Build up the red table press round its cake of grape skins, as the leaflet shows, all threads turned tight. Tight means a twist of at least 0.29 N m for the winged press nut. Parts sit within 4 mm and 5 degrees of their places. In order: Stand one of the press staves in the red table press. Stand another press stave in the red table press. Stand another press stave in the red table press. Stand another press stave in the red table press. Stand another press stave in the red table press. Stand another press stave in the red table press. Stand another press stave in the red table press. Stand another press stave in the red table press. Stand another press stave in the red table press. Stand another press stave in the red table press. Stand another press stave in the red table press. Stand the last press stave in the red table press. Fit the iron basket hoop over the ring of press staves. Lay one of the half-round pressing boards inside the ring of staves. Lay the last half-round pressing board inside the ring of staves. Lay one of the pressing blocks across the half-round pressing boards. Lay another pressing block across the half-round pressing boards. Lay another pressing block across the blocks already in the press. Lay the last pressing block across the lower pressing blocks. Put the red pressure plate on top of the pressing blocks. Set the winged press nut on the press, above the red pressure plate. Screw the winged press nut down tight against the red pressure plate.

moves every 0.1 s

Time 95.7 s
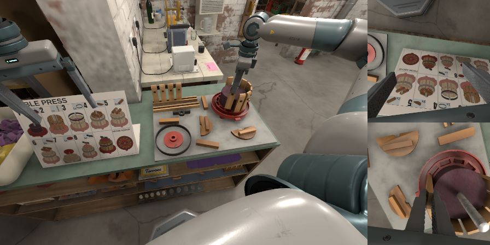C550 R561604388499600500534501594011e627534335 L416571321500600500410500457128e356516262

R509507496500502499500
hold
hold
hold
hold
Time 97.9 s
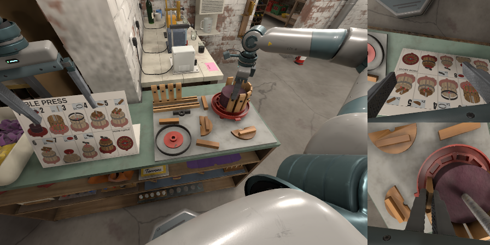C550 R563613388500600500535500594011e629537334 L416571321500600500410500457128e356516262

hold
hold
R500500499500500500522
hold
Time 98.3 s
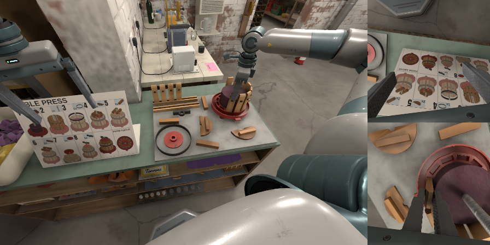C550 R563613388500600500535500594031e629537334 L416571321500600500410500457128e356516262

hold
hold
R499491498
R499479498
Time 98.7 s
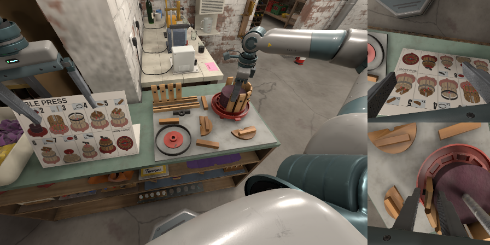C550 R563613388500600500535500594033e629537334 L416571321500600500410500457128e356516262

R495467500500499500500
R489457504500498499500
R476460510500495499500
R461472517500492500500e464473527
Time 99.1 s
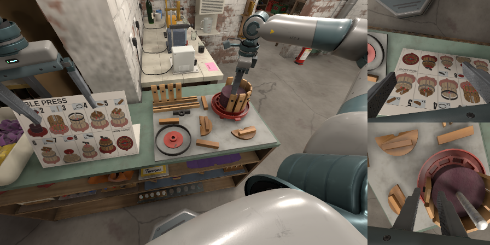C550 R560601389500600500533500594033e626533336 L416571321500600500410500457128e356516262

R449487522500489500500
R444497525500488500500
R442504525500488500500
R442507525501488500500
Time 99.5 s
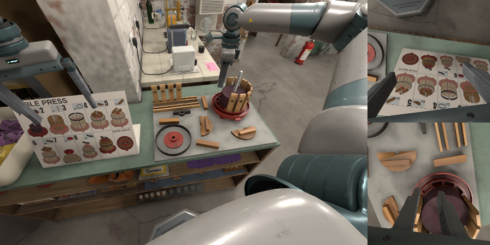C550 R543599398500600499520501598033e611525347 L416571321500600500410500457128e356516262

R442508525501488501500
R442508525501487501500e440496529
R441507525501487501500
R441507525501488500500
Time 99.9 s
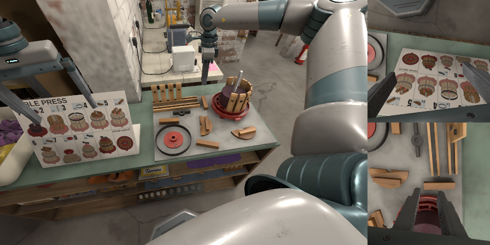C550 R523602407500600499506501600033e591523356 L416571321500600500410500457128e356516262

R442507525501488500500
R442508525501488500500
R446509524501488501500
R451509521501490501500
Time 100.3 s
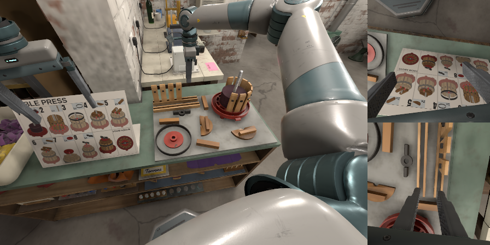C550 R504605416500600499492501600033e571525363 L416571321500600500410500457128e357516262

R462510516501492501500
R474510511501494500500
R486507506
R494504502
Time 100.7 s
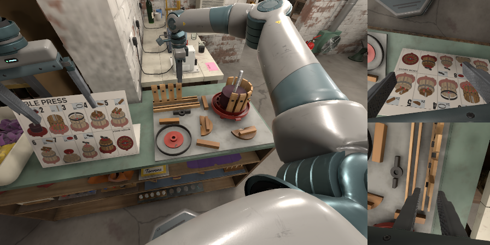C550 R494608420500600499484501599033e559529366 L416571320500600500410500457128e357516261

hold
hold
hold
R500504499
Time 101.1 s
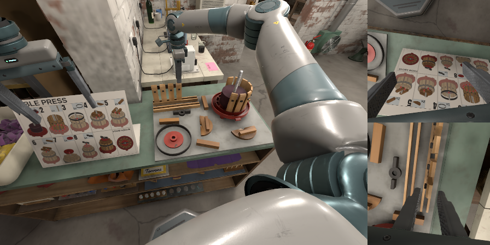C550 R493609421500600500484500599033e558529366 L416571320500600500410500457128e357516262

R500510499
R500520499
R500526499e493513503
R500525499
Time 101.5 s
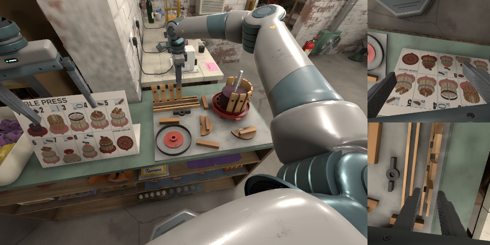C550 R493616421500600500484500599033e558532366 L416571320500600500410500457128e357516262

R500519499
R500511499500501501500
R501505499
hold
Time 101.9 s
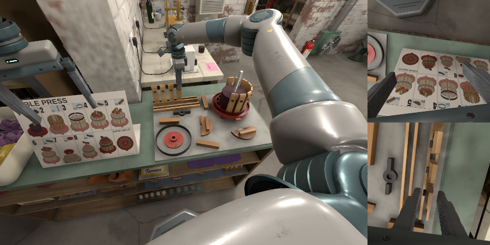C550 R493620421500600500484500599033e557535367 L416571320500600500410500457128e357516262

R500499499500500500467
R500499499
hold
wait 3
R500493498
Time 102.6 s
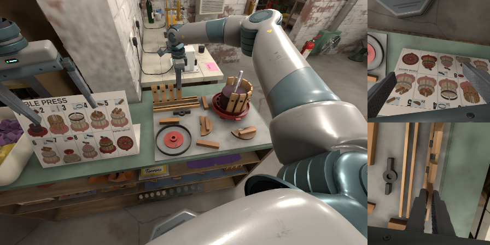C550 R493620421500600500484500599011e557535367 L416571320500600500410500457128e357516262

R501486498
R502471498501501500500
R505459497500502500500
R514450493500506500500
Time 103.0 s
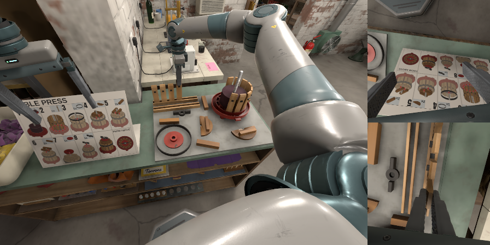C550 R494613421500600500485500599011e559531366 L416571320500600500410500457128e357516261

R525448488500512500500
R538456482500518500500
R548468477500523500500e548477486
R556483474499526500500
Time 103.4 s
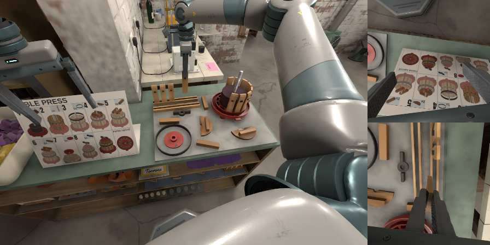C550 R504598416500600501503499600011e572522362 L416571320500600500410500457128e357516262

R559493473499528500500
R560501473499528500500
R560505473499529500500
R559508472499529499500
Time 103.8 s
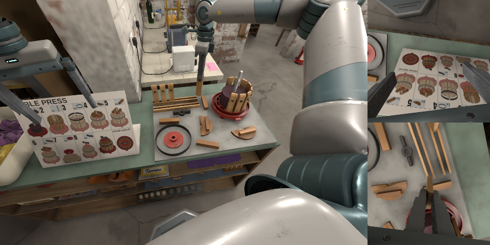C550 R524597407499600501535500594011e592520355 L416571321500600500410500457128e356516262

R559508473499528499500
R557509473499527500500
R554510475500526500500
R547510477500523500500
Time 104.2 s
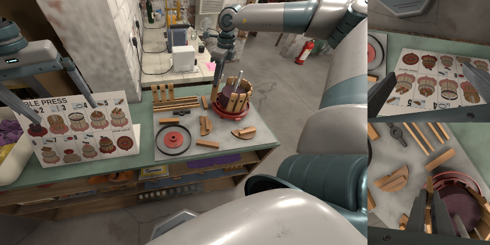C550 R543600399499600500563500578011e611525346 L416571321500600500410500457128e356516262

R538510481500519499500e532519481
R527510486499513499500
R517510491499508499500
R508507495
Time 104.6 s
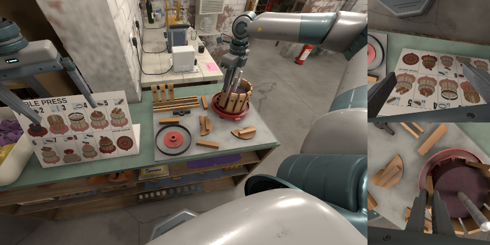C550 R554604394500600500576500565011e620530340 L416571321500600500410500457128e356516262

R503503497500502500500
hold
hold
hold
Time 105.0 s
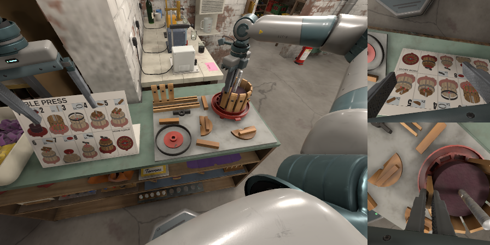C550 R555605393500600500577500564011e621531340 L416571321500600500410500457128e356516262

R500499499
hold
hold
R499499499
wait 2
R499499499
R498500499
R498501499
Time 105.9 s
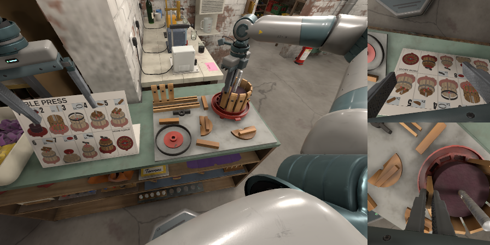C550 R555606394500600500577500564011e621531340 L416571321500600500410500457128e356516262

R499503499
R499504499
R500505498
R500505498
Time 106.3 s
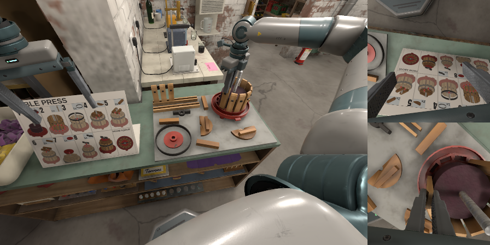C550 R555608394500600500577500564011e621532340 L416571321500600500410500457128e356516262

R500506498
R499506499
R499506499
R499506499
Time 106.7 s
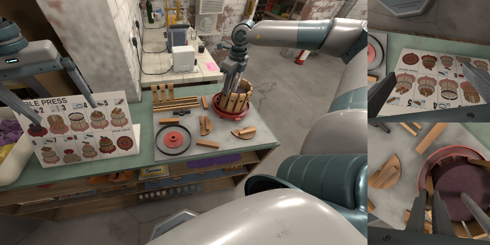C550 R555610394500600500577500564011e621533341 L416571321500600500410500457128e356516262

R500506499
R500505498
R500505498
R499504499
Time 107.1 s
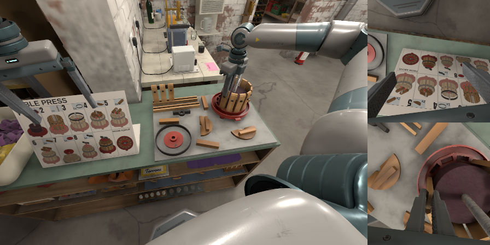C550 R555612394500600500577500564011e621533341 L416571321500600500410500457128e356516262

R499503499
hold
hold
R500500499500500500522
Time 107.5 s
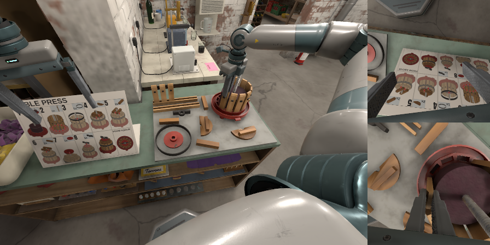C550 R555613394500600500577500564011e621534341 L416571321500600500410500457128e356516262

hold
hold
hold
R499496498
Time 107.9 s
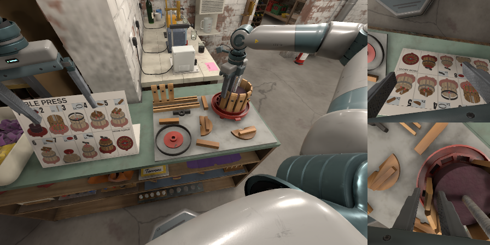C550 R555613394500600500577500564033e621534341 L416571321500600500410500457128e356516262

R499486498
R498473499
R492461501500497500500
R483456504500493500500e484479508
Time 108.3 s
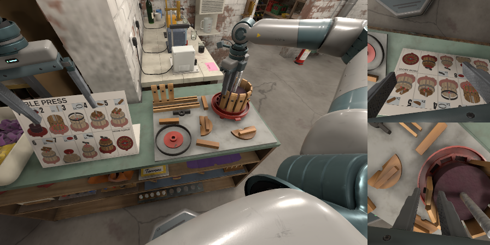C550 R554607394500600500577500564033e620532341 L416571321500600500410500457128e356516262

R468465509500487500500
R454479514500481500500
R444493518500477500500
R440502519500476500500
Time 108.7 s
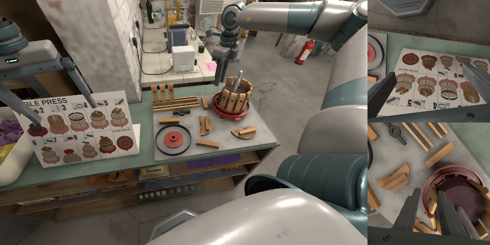C550 R541598399500600499563501577033e609525348 L416571321500600500410500457128e356516262

R439506519501475500500
R439507518501475500500e441497528
R439508518501475500500e440499525
R439508519501476501500e438501523
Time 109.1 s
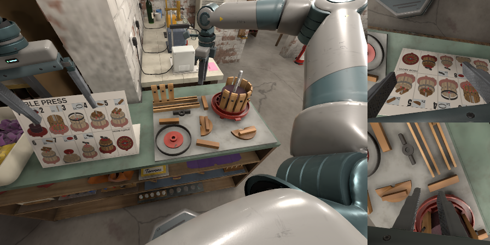C550 R521601405501600499538500592033e590524357 L416571321500600500410500457128e356516262

R439508519501476501500
R440508519501476501500
R440508519501475500500
R441508519501476500500
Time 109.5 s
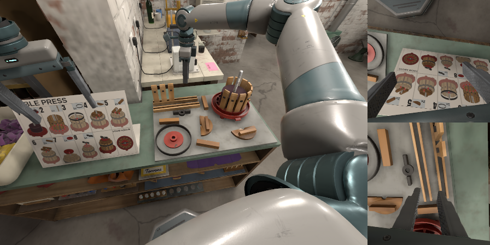C550 R501604412500600499511501599033e570525363 L416571321500600500410500457128e357516262

R446509517501478500500
R453510514501481501500
R467510509501486501500
R480509506501491501500
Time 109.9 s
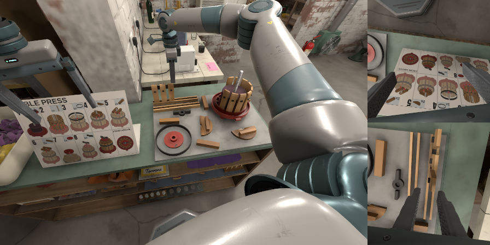C550 R484607418500600500487501599033e552530366 L416571320500600500410500457128e357516261

R491506503
R496502501
hold
R500499499500500500500
